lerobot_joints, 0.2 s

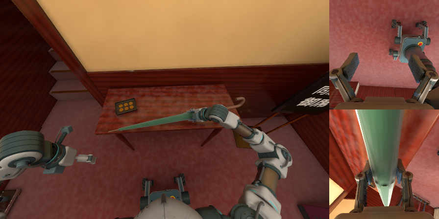R joints 79 57 -52 121 73 -79 -44, 553 -207 844, 47 32 -82, -85 -10 -52, 42. L joints 123 78 -68 133 -58 115 -117, 319 318 959, 0 1 -100, 0 -100 -1, 96. Torso joints 165. Base. Head -6 56. Camera 219 -16 1446, 55 -5 -83, -10 -100 -1
{"right_j1.pos": 79.3, "right_j2.pos": 57.5, "right_j3.pos": -51.9, "right_j4.pos": 121.3, "right_j5.pos": 72.6, "right_j6.pos": -79.0, "right_j7.pos": -43.7, "right_grip.pos": 44, "left_j1.pos": 122.7, "left_j2.pos": 77.8, "left_j3.pos": -68.0, "left_j4.pos": 133.1, "left_j5.pos": -58.1, "left_j6.pos": 114.9, "left_j7.pos": -116.8, "left_grip.pos": 100, "t1.pos": 164.6, "forward.pos": 0.0, "left.pos": 0.0, "turn_left.pos": 0.0, "pan.pos": -5.6, "tilt.pos": 56.2}

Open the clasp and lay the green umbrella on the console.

{"right_j1.pos": 79.7, "right_j2.pos": 56.9, "right_j3.pos": -52.0, "right_j4.pos": 121.4, "right_j5.pos": 72.5, "right_j6.pos": -79.5, "right_j7.pos": -43.2, "right_grip.pos": 34, "left_j1.pos": 122.5, "left_j2.pos": 78.7, "left_j3.pos": -68.0, "left_j4.pos": 133.1, "left_j5.pos": -58.5, "left_j6.pos": 114.7, "left_j7.pos": -117.8, "left_grip.pos": 100, "t1.pos": 164.8, "forward.pos": 0.0, "left.pos": -23.9, "turn_left.pos": -2.7, "pan.pos": -5.6, "tilt.pos": 56.2}
